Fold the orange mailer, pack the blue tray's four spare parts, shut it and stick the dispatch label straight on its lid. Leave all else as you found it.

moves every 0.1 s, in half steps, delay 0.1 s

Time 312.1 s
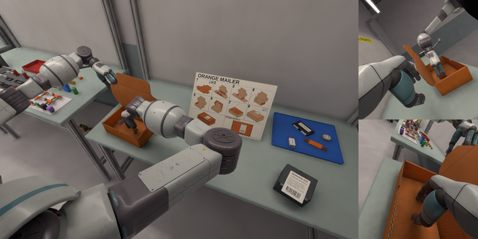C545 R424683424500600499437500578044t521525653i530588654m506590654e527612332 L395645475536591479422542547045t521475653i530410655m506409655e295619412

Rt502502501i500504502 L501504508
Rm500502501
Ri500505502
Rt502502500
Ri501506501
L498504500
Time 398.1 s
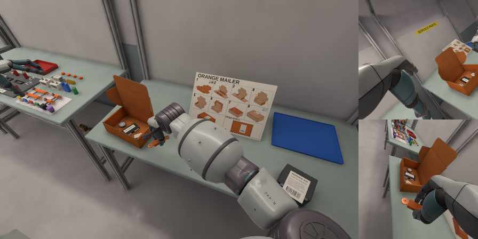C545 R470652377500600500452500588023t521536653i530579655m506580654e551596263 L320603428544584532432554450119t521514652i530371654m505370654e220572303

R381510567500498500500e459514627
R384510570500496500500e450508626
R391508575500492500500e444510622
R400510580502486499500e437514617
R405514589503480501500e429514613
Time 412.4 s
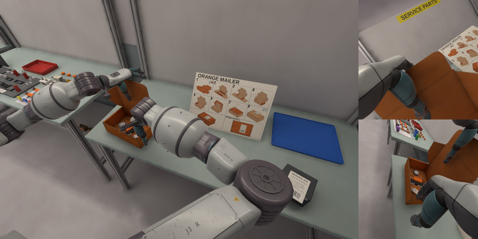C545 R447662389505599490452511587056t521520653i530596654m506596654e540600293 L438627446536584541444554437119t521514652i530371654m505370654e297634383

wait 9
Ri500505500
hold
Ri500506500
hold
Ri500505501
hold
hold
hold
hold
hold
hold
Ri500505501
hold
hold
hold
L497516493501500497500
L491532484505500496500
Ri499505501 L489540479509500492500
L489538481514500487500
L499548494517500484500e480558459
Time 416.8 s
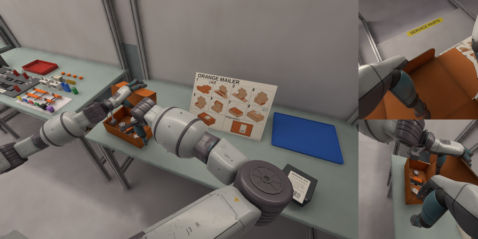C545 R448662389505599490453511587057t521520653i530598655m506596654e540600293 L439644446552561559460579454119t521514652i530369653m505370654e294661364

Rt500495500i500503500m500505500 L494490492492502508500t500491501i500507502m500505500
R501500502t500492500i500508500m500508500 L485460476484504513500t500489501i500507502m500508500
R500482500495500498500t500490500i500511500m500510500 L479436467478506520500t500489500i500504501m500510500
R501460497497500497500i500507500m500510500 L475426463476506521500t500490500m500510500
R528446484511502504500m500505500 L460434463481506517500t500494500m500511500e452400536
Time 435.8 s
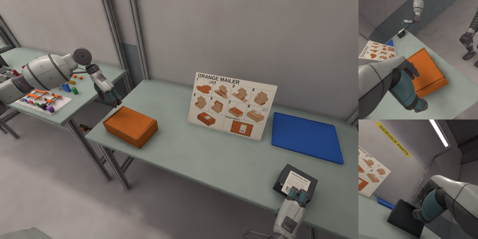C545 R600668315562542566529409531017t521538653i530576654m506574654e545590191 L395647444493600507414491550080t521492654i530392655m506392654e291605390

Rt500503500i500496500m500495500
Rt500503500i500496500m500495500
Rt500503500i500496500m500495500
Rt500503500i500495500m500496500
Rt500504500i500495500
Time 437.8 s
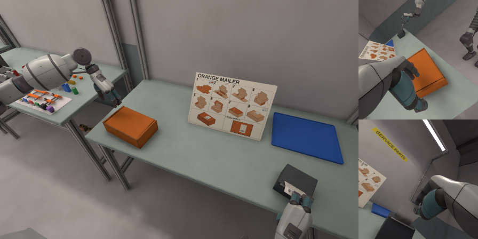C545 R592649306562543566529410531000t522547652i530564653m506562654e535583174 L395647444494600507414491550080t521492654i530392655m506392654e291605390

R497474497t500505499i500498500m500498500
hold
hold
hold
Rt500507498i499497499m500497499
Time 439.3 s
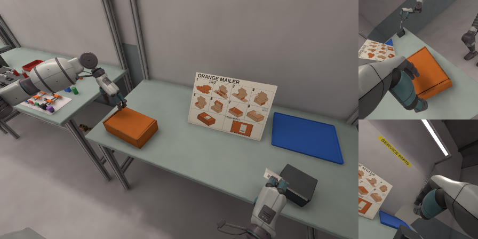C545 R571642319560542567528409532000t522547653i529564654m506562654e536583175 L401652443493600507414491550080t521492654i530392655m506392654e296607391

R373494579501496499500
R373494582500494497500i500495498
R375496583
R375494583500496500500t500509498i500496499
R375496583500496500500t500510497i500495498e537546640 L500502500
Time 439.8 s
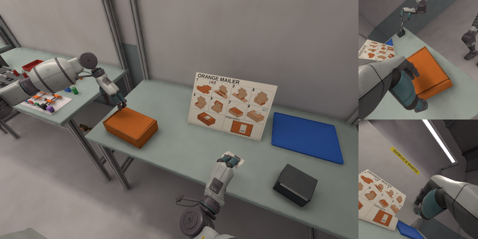C545 R538641340559542569526409533000t522547652i530564654m505561654e547592198 L401652443493600507414491550080t521492654i530392655m506392654e295607391

R373494582499496499500
R375494583499496499500t499507498i500497499m501497499
R373500582500496500500e504556667
R376500581500496500500t499508497i500496499e490552673
R373502582499496499500t499507498e476552674
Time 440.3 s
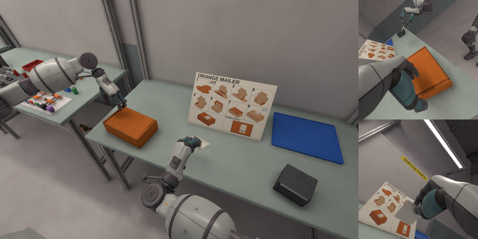C545 R505640361556542571524409534000t522547653i530564654m506562655e553606238 L401652443493600507414491550080t521492654i530392655m506392654e295608391

R373504582499496499500t499508497e460554670
R373506582499494499500i499497499e447550664
R374506580t499509497e436548655
R374504580500496500500t500510497i500496498m500496498e424544647
R373504582500496500500t500511497i500494498e414574620
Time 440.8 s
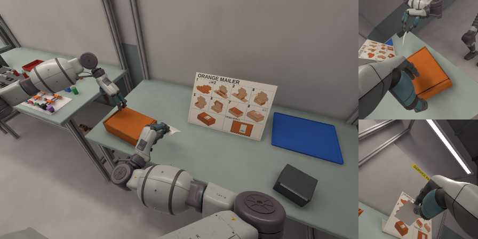C545 R472641383554542573522409536000t522547653i529564654m506561655e541619281 L401652443493600507414491550080t521492654i530392655m506392654e295608391

R372506580499494499500e400622579
R373508579e384656549
R376504579501494499500e370658532
R380506577e371620539
R391506571503494497500e392562553
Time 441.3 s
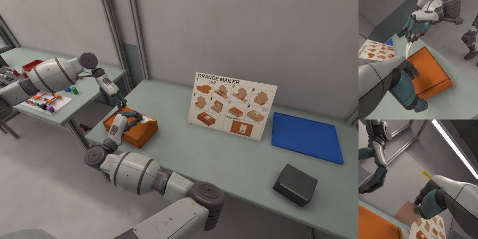C545 R439643404552543574521410538000t522547653i530564654m506562655e513650303 L401652443493600507414491550080t521492654i530392655m506392654e295607391

R408502562e417520557
R445502536e455506534
hold
R503500500
Rt499507497i500497498m501497498
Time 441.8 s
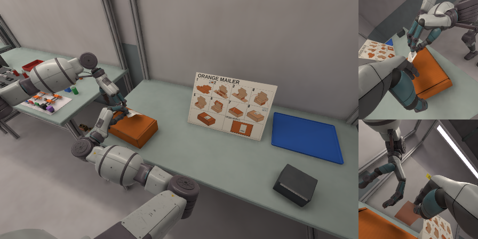C545 R423643414551542575519409538000t522547653i530564654m506562655e494658314 L401652443494600507414491550080t521492654i530392655m506392654e295608391

R500500500500498500500
Ri500497499
L499502501
L499500501
hold
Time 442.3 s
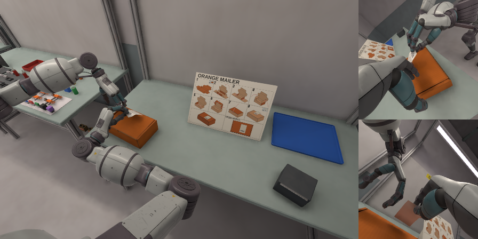C545 R423643414551542575518409538000t522547653i530564654m506562654e494658314 L401652443494600507414491550080t521492654i530392655m506392654e295608391

hold
hold
R497518497
R495536493
R491546489e497518486
R491542486e497514489 L503502497
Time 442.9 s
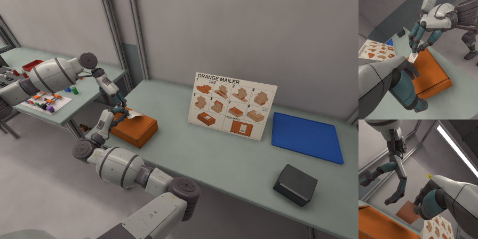C545 R423647414551542575518409538000t522547653i530564654m506562654e494660312 L401652443494600507414491550080t521492654i530392655m506392654e295608391

R489542485e495516487 L516508488
R491542486e494518486 L534514477
R491542486e494518486 L545516468
R494540489e495516487 L547516467
R495526493 L544516470
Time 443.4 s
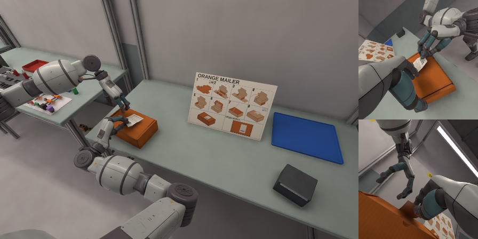C545 R420658410551542576518409538000t522547653i530564654m506562654e492664309 L407655439493600507414491550080t521492654i530392655m506392654e298609391

L543516471
L543520471
L538522470
L523516481
hold
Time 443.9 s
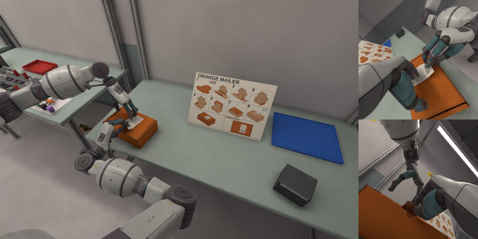C545 R420661409551542575518409538000t522547653i530564654m506562654e492666308 L418659431493600507414491550080t521492654i530392655m506392654e303612392

L500500500499498499500
hold
hold
hold
hold
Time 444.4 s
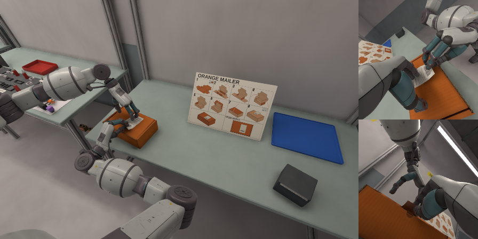C545 R420661409551542575518409538000t522547653i530564654m506562654e492665308 L419660430494600506414491550080t521492654i530392655m506392654e303613392

hold
hold
L501500501
hold
hold
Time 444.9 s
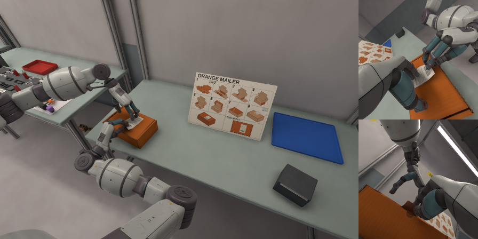C545 R420661409551542575518409538000t522547653i530564654m506562654e492665308 L419660431494600506414491550080t521492654i530392655m506392654e303613392

hold
L501512499
L503524500500502500500
L503528500
Rt500510497m500497499 L500528503i499499500
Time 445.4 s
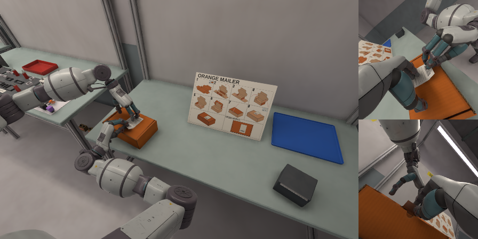C545 R420661409551542575518409538000t522546653i530564654m506562654e492665308 L420662430494600506414492550080t521492654i531393655m506392654e304614392

Rt500511497i499496499 L499528501
Rt500512496i499495498m500496498 Li499497500
hold
Rt500512496i500494498m500495498 Li499496501
Li498496501
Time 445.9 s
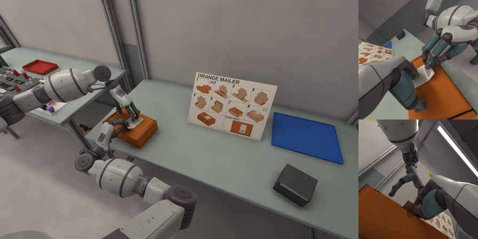C545 R420661409551542575518409538000t522547653i529564654m506562655e492665308 L420662430497600504414495551079t521492654i531394654m506392654e304615392

hold
L499524501i498495500
hold
L500524503i499494500
hold
Li499494500
hold
Li499493500
Rt500509497i500496498m501496498
Rt500503499i500499499m500499499e495508493
R500498503t500499500i500501500m500501500e491516489 Li498493500
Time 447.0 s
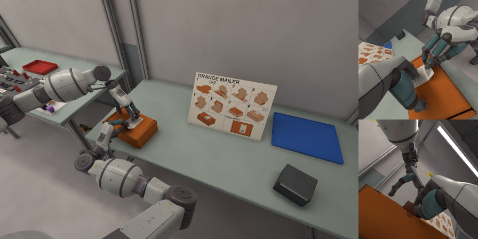C545 R420661409551542575518409538000t522547653i530564654m506562655e492666308 L420662430497600504414495551079t521492654i530393655m506392654e304615392

R500498503e489520485
R500496503t500499500i500501500m500501500e491518486 Li498492500
R501496501i500502500m500502500
R501494501t500498499i500504500m500503500
R501494501t500495499i500509500m500508500
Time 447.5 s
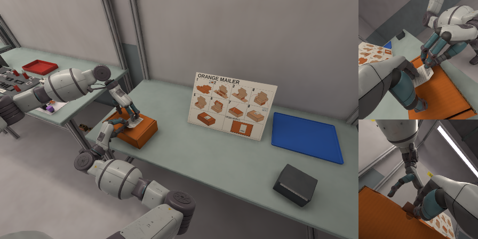C545 R420660409551542575518409538002t522543653i530566654m506564655e490669305 L419662430496600504414495551080t521492654i530393655m506392654e304615392

Rt500491499i500510500m500513499
R500498500t500493499 Li499492500
Rt499495499m500506500
Rt499498500
Rt499500500i500501500
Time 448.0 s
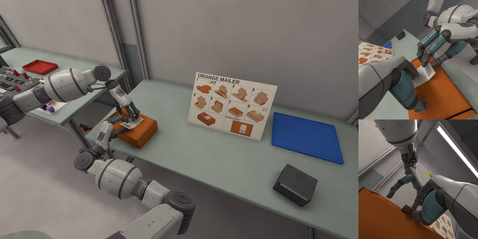C545 R420659409551542576518409538024t522532652i530576654m506577654e490669305 L420662430497600504414495551080t521492654i529391655m506392654e304615392

R500502500499500501500
R496500496t499501500
R491500489t499501500
R488498481t499503500 Li500494499
R482498472t499504500
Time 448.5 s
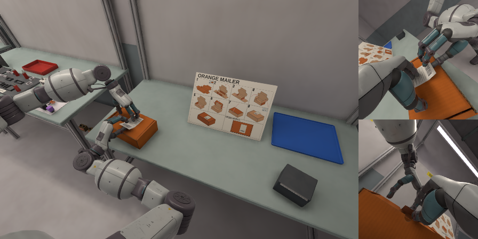C545 R419659408551542575519409538026t522531654i530577654m506577654e490669305 L420662431497600504414495551081t521492654i530391655m506392654e304615392

R476496464t499505499e481524482
R474494463e473536473 Li499497500
R480494468t501502500e476532475 Li499498501m499499501
R493492472499500501500t501502500e484534467 L499518501i499499501
R538482464492488509500t501502500e538520435 L499498501i499500501
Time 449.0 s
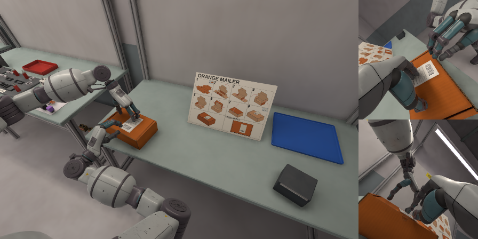C545 R413657399550542575519410538021t521536653i530577654m506577654e485676300 L420662430497600505414495551082t521492654i530388655m506392654e304616392

R589472454486478515500t500503500e604488411 L499476499i499501500
R623464458485476516500e641452409 L491472478i500502500m500501500
R628466471488482513500e638434415 L480482457i501503500
R624470484488486508500e625426420 L467498448
R621474492487490505500e616418422 L465504452
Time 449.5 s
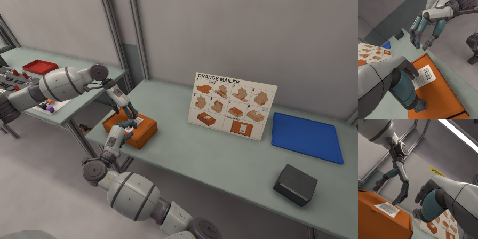C545 R438650390533556576522417551018t521539653i530577654m506577654e509670281 L417658425494600507414491550081t521492654i530390655m505391655e300613391

R626476496487492505500e607412419 L476520467500500500500
R629474496489492506500e598404414 L491532483
R629474496489490506500e590400409 L500536494
R617476497490492505500e576402415 L501526499
R575486498493494502500e546436444 L497524500
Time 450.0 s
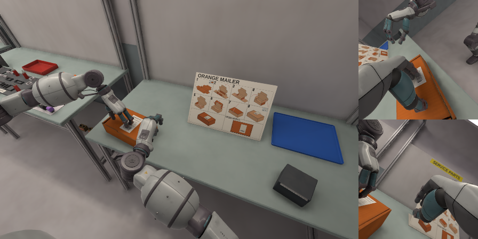C545 R470644389524565572520424562018t521539653i530577654m506577654e536647259 L413662419495600507414492550079t521492654i530393655m505392654e293614388

R528494502496498502500 Li500498500
Lm501499500
hold
Li500498500
hold
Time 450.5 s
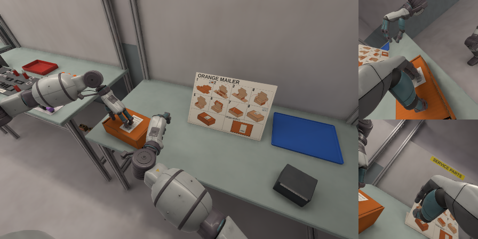C545 R476642389522567571520426564018t521539653i530577654m506577654e541639252 L412663419497600505414494550080t521492654i530393655m506392654e292615388

hold
Li501497500
R502504504
R503506506
Lm500500501
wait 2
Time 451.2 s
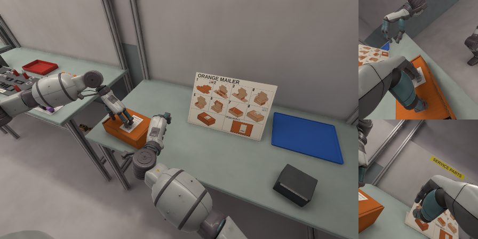C545 R476643389522567571520426564018t521539653i530577654m506577654e541639252 L413663419497600506414494550080t521492654i530393654m506392654e292616388

L500496500i500497500
L502476504
L518472525500500506500i500499500
L533484544499500504500i500501500
L540498556497500503500i500502500e565492524
L539506555e562492522
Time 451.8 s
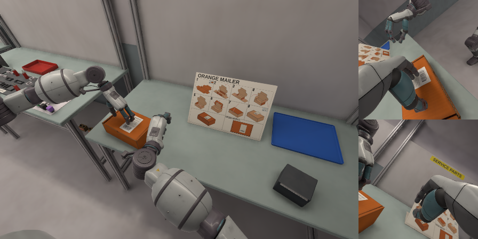C545 R476643389522567571520426564018t521539653i530577654m506577654e541639252 L416659423494600505414492550081t521492654i530390654m506391655e298614390

L526516537500500503500
L511530515
L500530503
L497526500
hold
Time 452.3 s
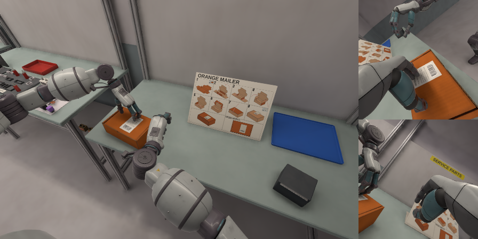C545 R476643389522567571520426564018t521539653i530577654m506577654e541639252 L422662431493600504414492551080t521492654i530392654m506393654e307614393

L497524503
Lm500498501
hold
hold
L497488500t500504500i500496501m499493502
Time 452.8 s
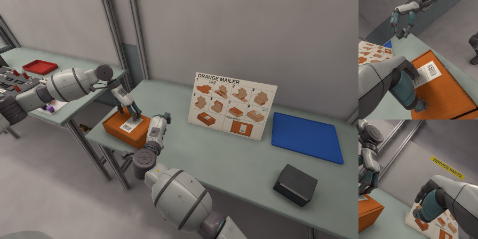C545 R476643389522567571520426564018t521539653i530577654m506577654e541639252 L421662431495600504414494551079t521492654i530392654m506393654e307615393

L490454502500498506500t500505500i500493501m499491502
L455436507500488500500i500495500m500493500e452468493
L413438512500478492500i500499499m500499499e404472474
L386448512497474486500m500502499e382482460
L382450513495474485500e382482451
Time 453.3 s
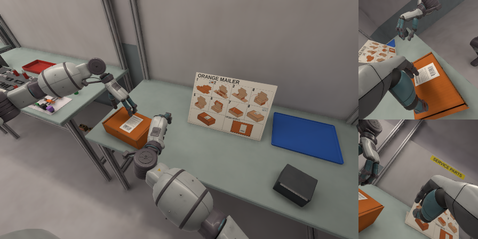C545 R477643389522567571520426564018t521539653i530577654m506577654e541639252 L413652432496600503410495544091t521497654i530386655m505384655e297611391

L384456513494474486500e389484446
L389452514494472486500e393478442
L390452513494472486500e398474439
L387452513497474486500
L387452513497474486500
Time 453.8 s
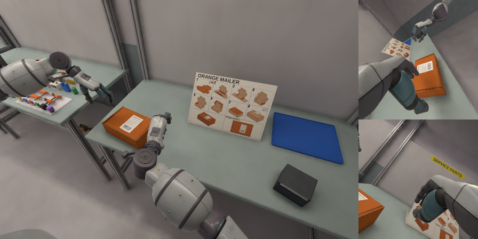C545 R476643389522567571520426564018t521539653i530577654m506577654e541639252 L384639436509600500402509520090t521497654i530386654m505386654e268605376

L396458513495476487500
L435474508495486493500
L478492504
hold
L504502501500500500500
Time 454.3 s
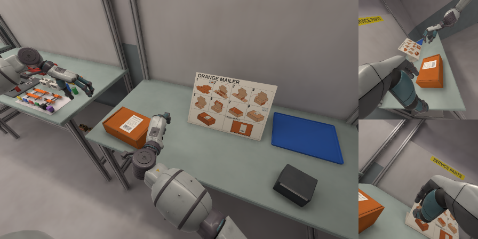C545 R476643389522567571520426564018t521539653i530577654m506577654e541639252 L364631438518598499402518504090t521497654i530386654m505386654e252601364

hold
hold
hold
hold
Rt500496500i500504500m500504500 L547530481502516510500
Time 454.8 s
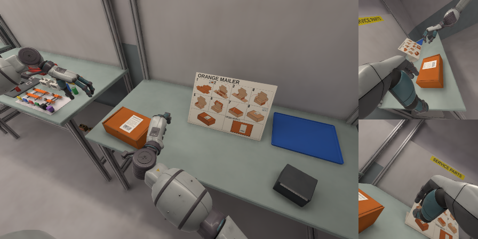C545 R476643389522567571520426564018t521539653i530577654m506577654e541639252 L364631438518598499402518504090t521497654i530386654m505386654e252601364

Rt500492500i500508500m500508500 L593560461505534518500e566526555
Rt500489500i500510500m500510500 L621576451507542522500e588530570
Rt500489500i500511500m500511500 L618572451507542522500e595526568
Rt500489500i500510500m500511500 L615574449507542522500
Rt500489500i500511500m500511500 L608570450507540522500
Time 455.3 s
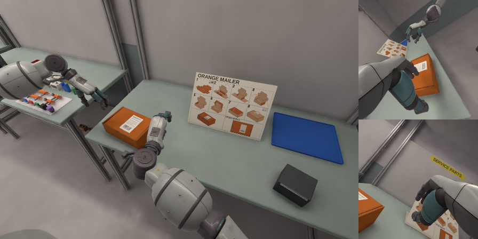C545 R476643389522567571520426564040t521528653i530588654m506588654e541639253 L385645429504600500405503531090t521497654i530386654m505386654e269607377

Rt500489500i500511500m500510500 L586576460505528515500
Rt500491500m500508500 L558576472502514507500e552528521
L528562485500506503500
L507538493
L499522499
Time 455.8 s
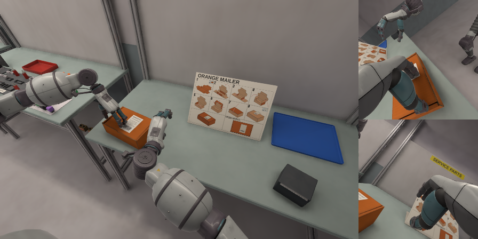C545 R476643389522567571520426564069t521513653i530602654m506603654e541639253 L404663420492600504414491551089t521497654i530386654m505388654e287614386

L497520500
Li500500501m501497502
Lm501496502
Lm501495502
Li500499500
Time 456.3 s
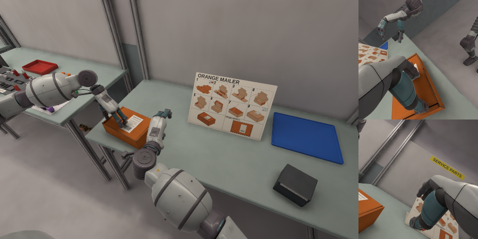C545 R476643389522567571520426564070t521513653i530603654m506603654e541639252 L404663420495600504414494551088t521497654i530388655m505390654e287615385

Lm501494502
Lm502493502
hold
R501500501 Lm501492502
Li500498500
Lm501491502
hold
Li500499499m501490502
L497502500
L497468500m501489502
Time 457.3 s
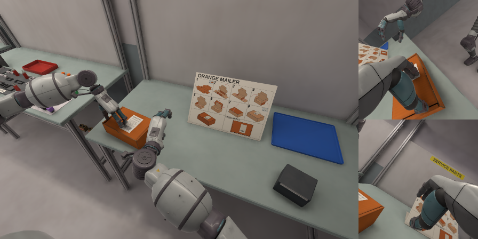C545 R476643389522567571520426564070t521513653i530603654m506603654e541639252 L404663420495600504414494550089t521497654i530386654m506389654e286615385

L478442509500492503500i500501500
L443428526498480493500m500502499e442466477
L408434538497470486500m499507499e412468457
L397436544495466482500m499507499e406470449
L399442545494466483500e413474447
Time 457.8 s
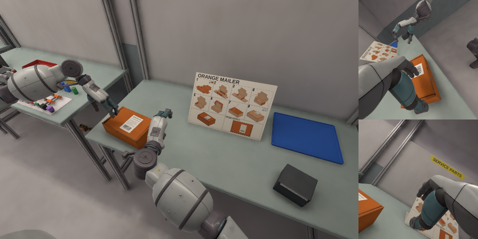C545 R476643389522567571520426564070t521513653i530603654m506603654e541638252 L391648426500600502407499537091t521497654i530387654m506384655e277609381

L403440544494466483500e417470445
L404438542495466482500e424472444
L403440544495468482500e431470445
L422452534497474486500
L460478517
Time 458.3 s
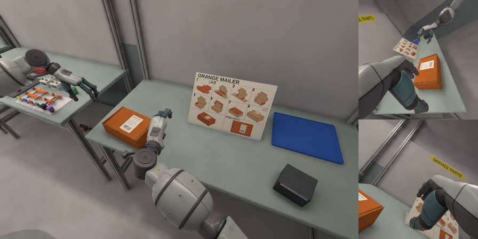C545 R476643389522567571520426564070t521513653i530603654m506603654e541639252 L366632437516599499402516507090t521497654i530387654m506386655e255602367

hold
hold
hold
L499500499500500500500
hold
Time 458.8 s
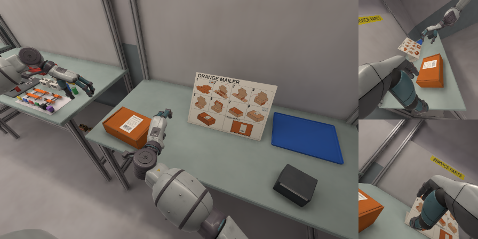C545 R476643389522567571520426564070t521513653i530603654m506603654e541639252 L364631438517599500402517504090t521497654i530387654m506386655e252600364

hold
hold
hold
hold
hold
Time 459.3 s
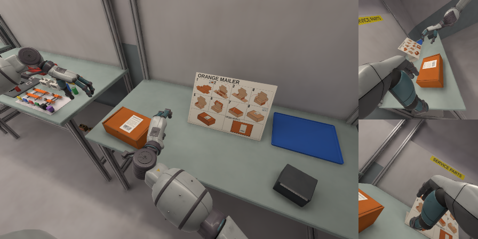C545 R476643389522567571520426564070t521513653i530603654m506603654e541639252 L364631438517598500402517504090t521497654i530387654m506386655e252600364

hold
hold
hold
hold
hold
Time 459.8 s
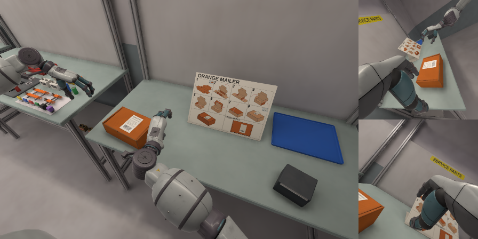C545 R476643389522567571520426564070t521513653i530603654m506603654e541639252 L364631438517598500402517504090t521497654i530387654m506386655e252600364

done
